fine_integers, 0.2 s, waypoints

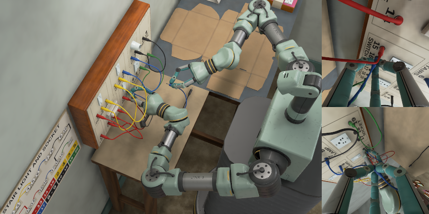R 483 -86 238, 70 57 -43, -71 55 -44, 7, tips 0 -12 147, 10 4 143, -10 4 144. L 631 4 202, 96 -22 -17, 28 76 59, 4, tips 0 8 145, 11 -6 146, -8 -5 146. Base. Camera 155 766 1660, 20 -45 -87, -91 -41 0
48337,-8562,23754,-11291,16715,1075,689,0,-1226,14655,1034,352,14350,-1040,402,14393,63130,408,20174,7348,15916,3045,413,0,847,14514,1053,-648,14601,-790,-501,14570,0,0,0

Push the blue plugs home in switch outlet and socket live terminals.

48544,-8523,23636,-11237,16782,1215,0,0,-1291,14659,32,203,13867,-143,304,13965,64247,431,20161,7384,15909,3043,2489,0,-1447,12990,-1930,1108,12117,2178,1144,11999,26,-11,-7
